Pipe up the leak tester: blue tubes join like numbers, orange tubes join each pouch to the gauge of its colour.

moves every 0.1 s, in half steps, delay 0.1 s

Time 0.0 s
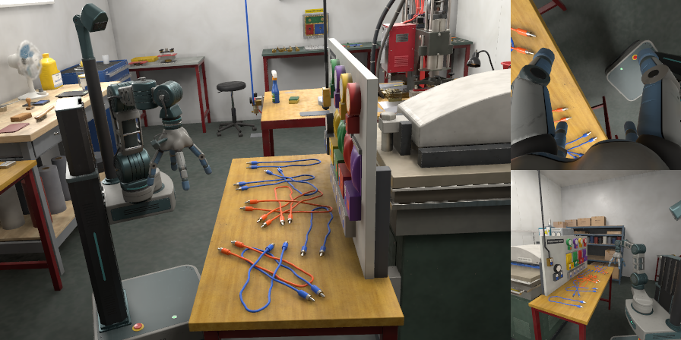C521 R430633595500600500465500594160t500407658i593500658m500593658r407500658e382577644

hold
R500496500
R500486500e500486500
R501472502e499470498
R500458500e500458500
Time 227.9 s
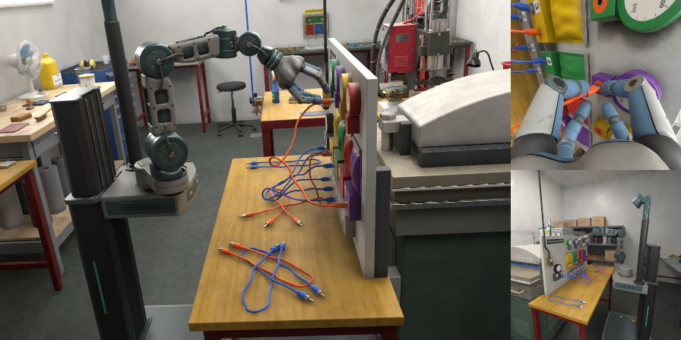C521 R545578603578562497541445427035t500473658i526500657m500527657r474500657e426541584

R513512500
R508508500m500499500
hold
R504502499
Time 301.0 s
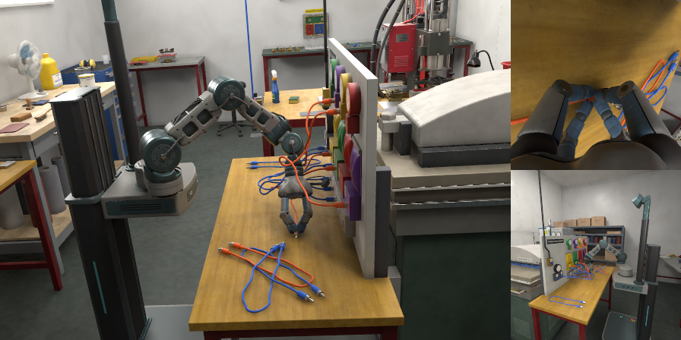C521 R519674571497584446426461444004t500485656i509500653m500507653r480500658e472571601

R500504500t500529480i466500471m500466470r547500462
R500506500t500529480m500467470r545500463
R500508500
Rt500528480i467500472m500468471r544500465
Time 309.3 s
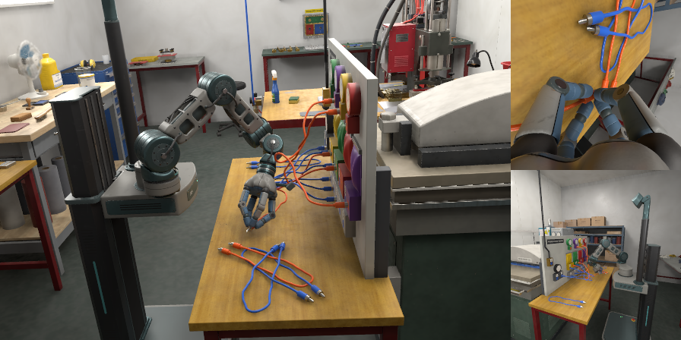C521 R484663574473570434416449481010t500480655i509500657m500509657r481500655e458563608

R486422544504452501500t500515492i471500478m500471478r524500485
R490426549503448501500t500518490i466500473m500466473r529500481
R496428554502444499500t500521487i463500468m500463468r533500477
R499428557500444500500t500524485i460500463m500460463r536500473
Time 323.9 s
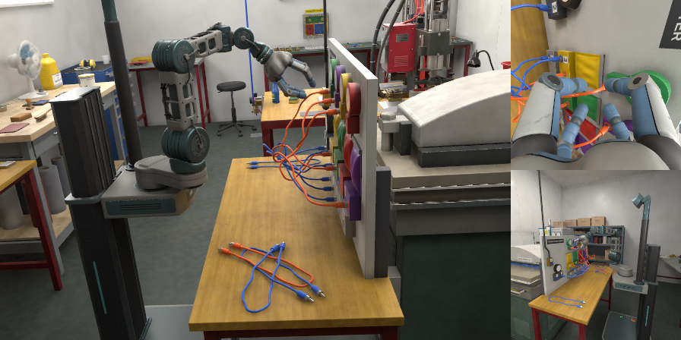C521 R533579638573568499549447431047t500467657i533500657m500533657r467500657e438541595

R387506493493488525500m500501500
R396520474493484525500
R409536451493480525500
R427548426493478523500
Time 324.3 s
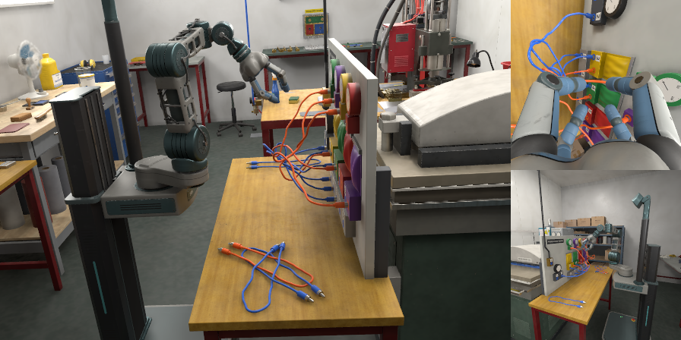C521 R510582635561579504564453439051t500466657i535500657m500535657r466500657e435542585

R444556415494476521500
R459556416495478516500
R472550423495480512500
R479544431497482509500e371518530
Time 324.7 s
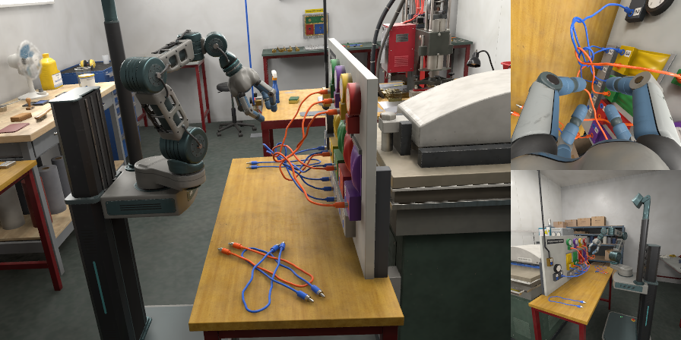C521 R499593618550586509578459453051t500466657i535500657m500535657r466500657e421548568

R482544430496484508500
R482548422499482509500
R487554418500480508500
R491560411502478506500
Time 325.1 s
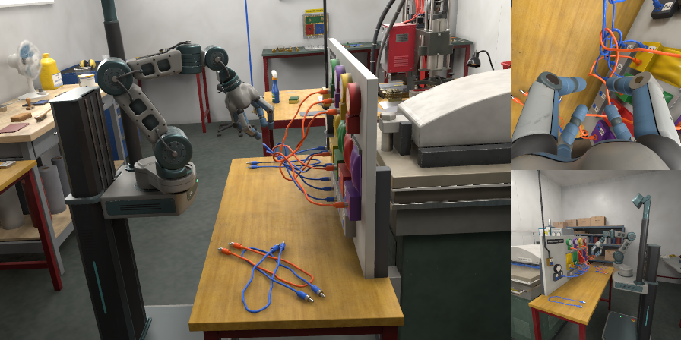C521 R496604602543589512586463464051t500466657i535500657m500535657r466500657e398549577

R493564404502478506500
R496564401500478506500
R499566402499476504500
R499566402501476504500
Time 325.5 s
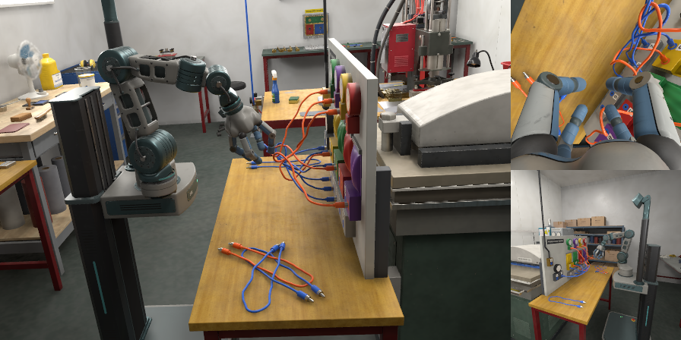C521 R494619580536591520593467481051t500466657i535500657m500535657r466500657e404541583

R501568401501474504500
R504570405501474502500m500499500
R508570405503472501500
R509570407504472501500
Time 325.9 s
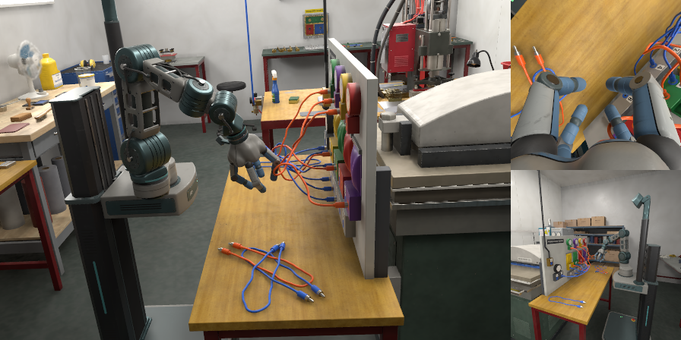C521 R495633560530591528595469500051t500466657i535500657m500536658r466500657e421542570

R514570412506470500500
R519570419508468500500
R524568428510468499500
R530564440513468496500
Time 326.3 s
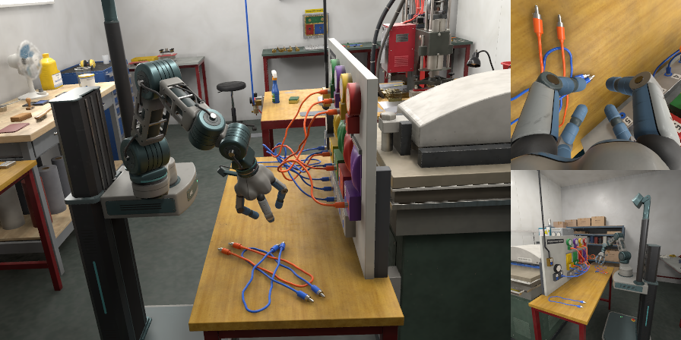C521 R498646545523589539593469517050t500466657i535500657m500535658r466500657e433550555

R534556454515470493500
R534546468515474493500
R529534480513478494500
R522524491511484495500
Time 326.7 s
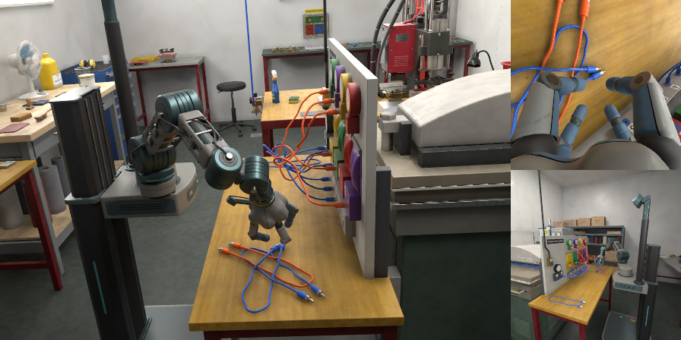C521 R504657536516583553586462533050t500466657i535500657m500534658r466500657e447567537

R514514498507490496500
R506506500
hold
hold
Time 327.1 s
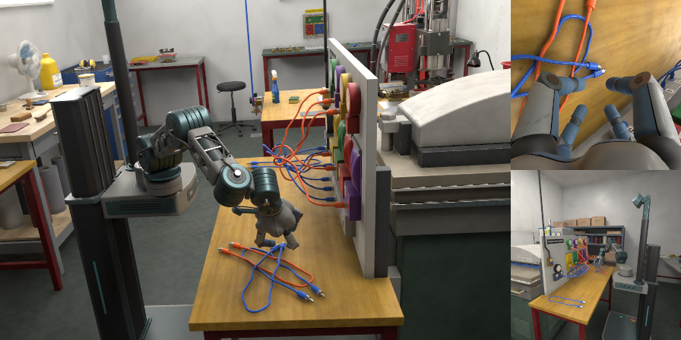C521 R507659535515581557583459537050t500466657i535500657m500534658r466500657e453577532

hold
R504500511496498499500t500503500i497500500m500496500r503500500
R505502524490498501500t500504500i495500500m500495500r504500500
R506504538486496502500t500504500r504500500
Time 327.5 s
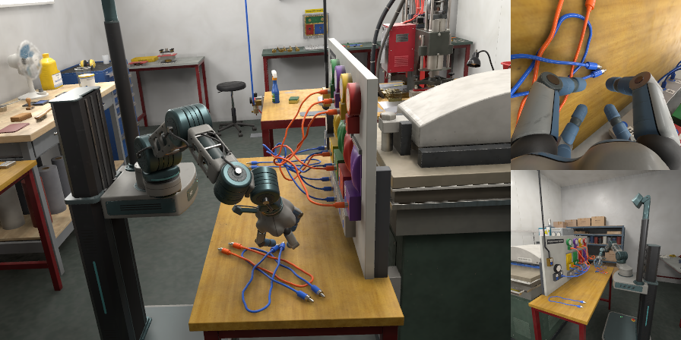C521 R507659537514582556583459538047t500467657i534500657m500533658r467500657e452576533

R505506544482496503500t500503499i494500498m500494498r505500498e490458547
R506506546480496504500t500514494i479500491m500479490r521500491
R504504547480496504500t500505498i492500497m500491497r508500497
R505506549480494504500t500511496i483500493m500483493r517500493
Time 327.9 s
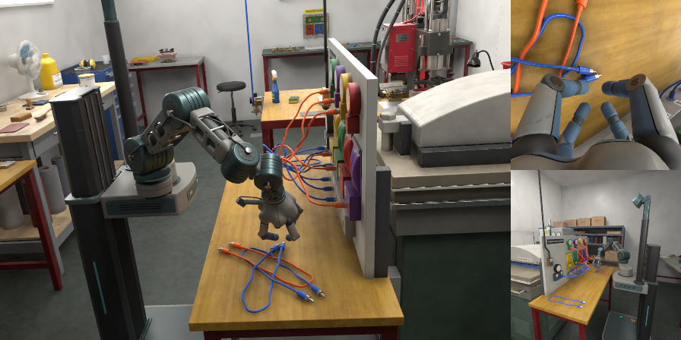C521 R508661546511588545583467545026t500476654i521500654m500521653r478500654e451567542

R507508548480494504500t500493504i511500505m500512505r490500505
R506508546480496504500i511500505
R506510546482496503500
R506514546482494503500
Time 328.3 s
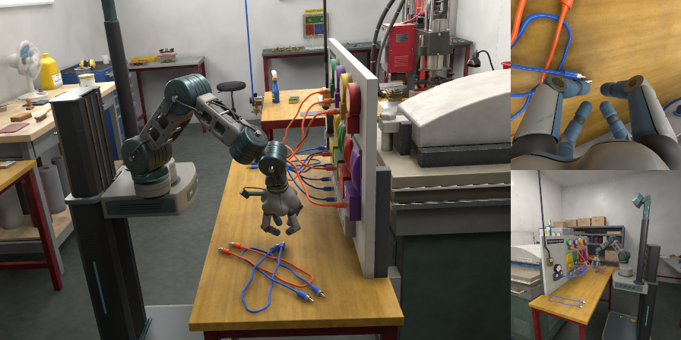C521 R509663555507594533582476552034t500473657i525500656m500525656r475500656e451561554

R505520544483496505500
R505534530489498504500
R502546512
R500544500
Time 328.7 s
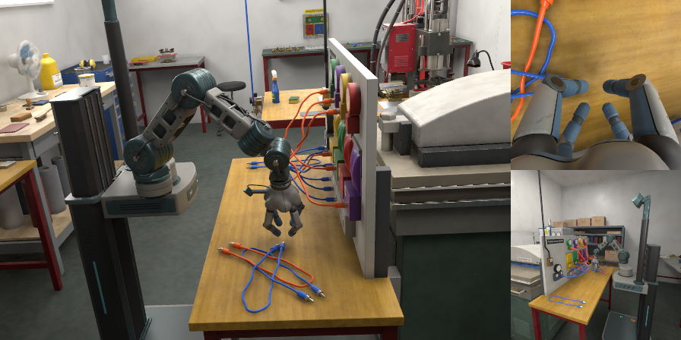C521 R510669563504597524581483556039t500471657i529500657m500529657r472500657e455559562

R499530498
R505514496
R510504493504500499500t500499500i501500500r499500500
R521500487510500499500
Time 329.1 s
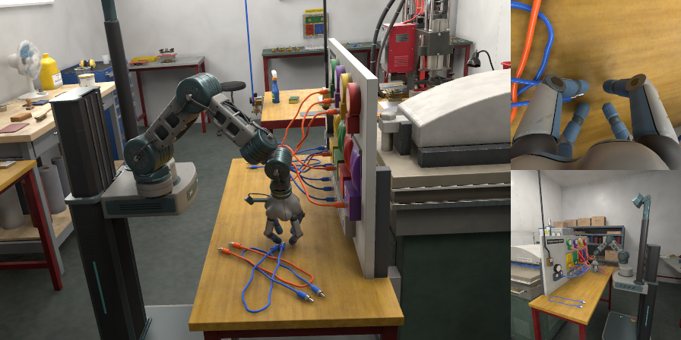C521 R510674562504597524581483556039t500471657i529500657m500529657r471500657e458562561

R528498483518500497500t500497500i502500500m500501500r498500500
R533498477525500494500i501500500
R532498469532500494500t500497500i502500500m500502500r497500500
R529496464536506493500i501500500
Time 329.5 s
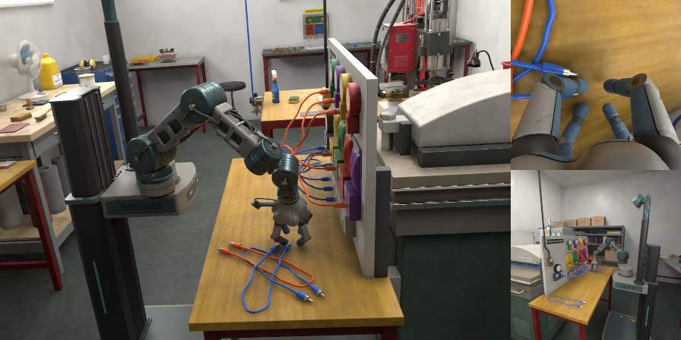C521 R516673559506592538580473553041t500470657i530500657m500530657r470500657e461567554

R523498459537512491500
R510498459539518490500t500498501
R501498462537522491500
R494498468532522490500r500500501
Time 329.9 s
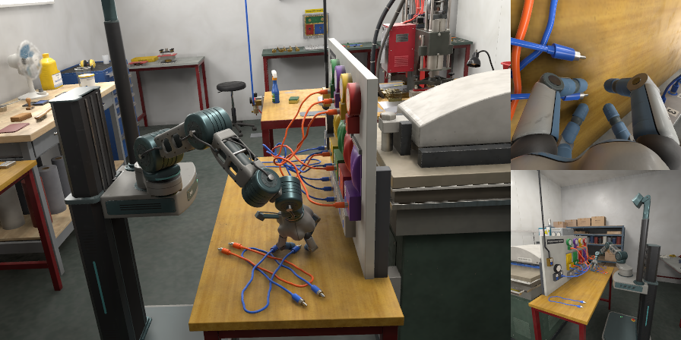C521 R520672550517577561583455533044t500468657i531500657m500531657r468500657e463584536

R491500478526520490500
R492500488517512493500
hold
Rt500499500
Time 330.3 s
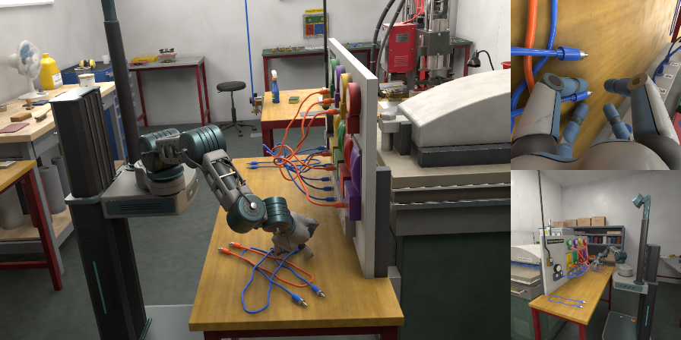C521 R519672547527568568583448520044t500468658i531500657m500531657r468500658e460590531

hold
hold
R497500497500508500500t500500501
R494502494499516503500
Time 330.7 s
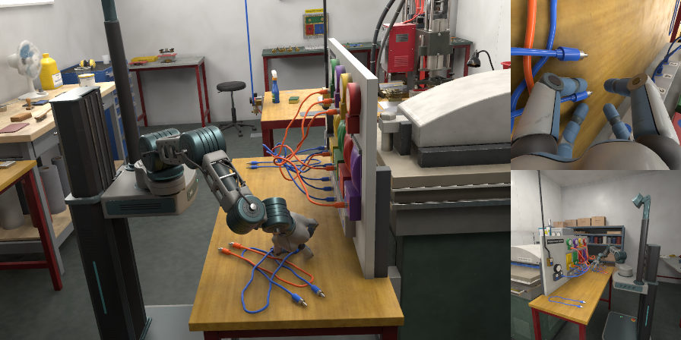C521 R519672547528568568584448518044t500468658i531500657m500531657r469500658e459589531

R491502490499520503500
R491502490498520501500t500499500r500500499
R491502490498520501500
R491502492498518501500
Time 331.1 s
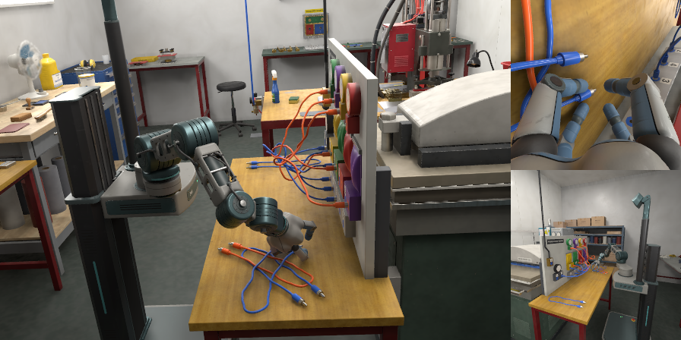C521 R518672545536569563586449507043t500470658i531500657m500531657r470500657e456584531

R494502495r499500500
hold
Rr499500501
Rt500497500
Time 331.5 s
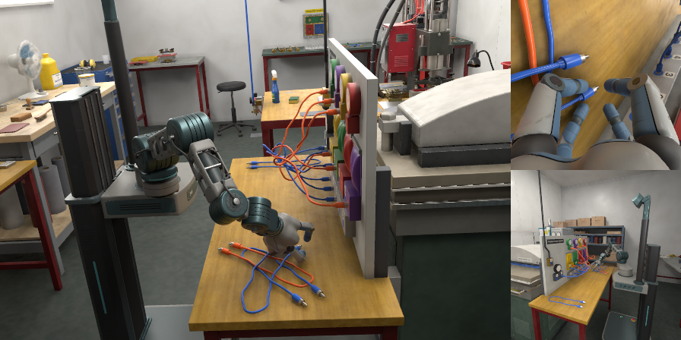C521 R517672545539569560586449502042t500470657i531500657m500531657r470500657e453581531

Rr498500501
R498502501500490500500t500496501
R498504501501482502500t500502501i495500500m500496501r504500501
R499506503501486502500t500503501m500496500r504500500
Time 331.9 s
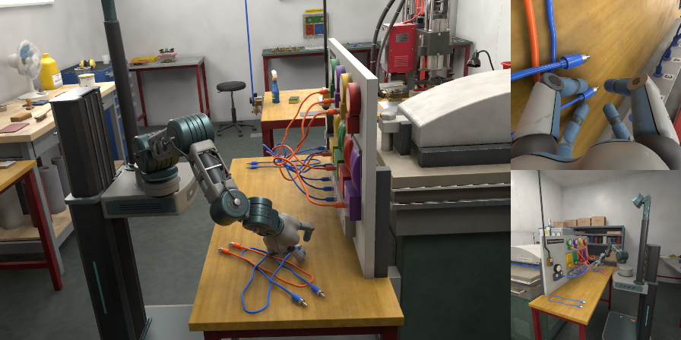C521 R517672545537569562586449506043t500469657i531500657m500531657r469500657e453582531

R501508502t500504500i495500500m500496500r504500500
R501510502t500504500i495500500m500495500r505500500
R501512502500498500500t500504500i495500500m500495500
Rt500503501i495500500m500495500r503500501
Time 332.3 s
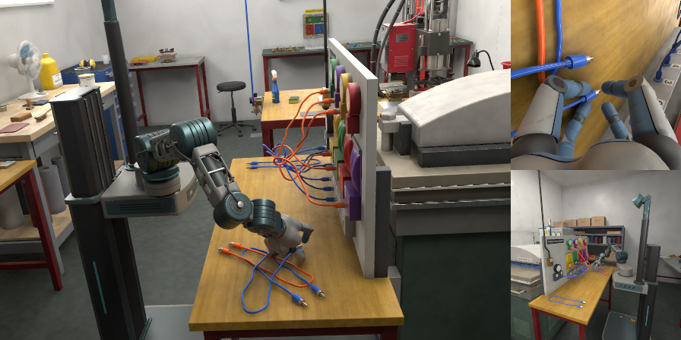C521 R516673545534570563586450510031t500476656i525500657m500526657r477500657e455584530

Rt500497501i495500500m500495500r497500501
Rt500496501i495500500m500495500
Ri495500500m500495500
Ri495500500m500495500
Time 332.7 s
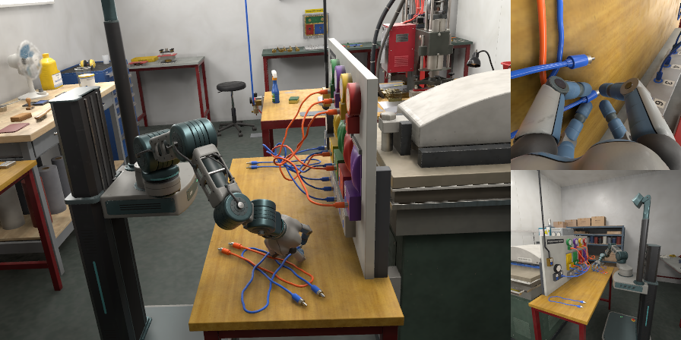C521 R516674545534570563586449510024t500477656i519500658m500521658r478500656e455585530

Ri495500500m500495500
Ri495500500m500495500
Ri495500500m500495500
Ri495500500m500495500
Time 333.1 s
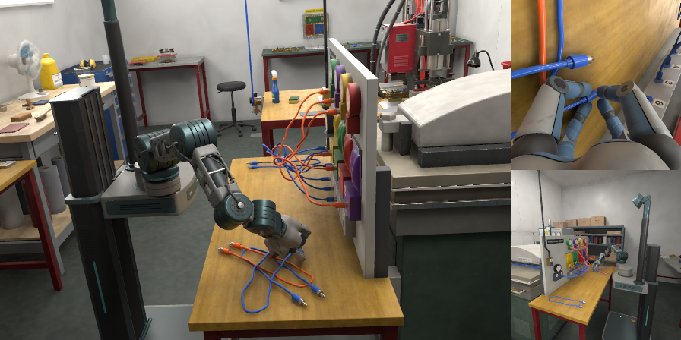C521 R516674545534570563586449510019t500477656i514500658m500515658r478500656e455585530

Ri495500500m500495500
Ri494500500m500495500
R503504501m500494499
Rt500503499i489500494m500489494r507500497
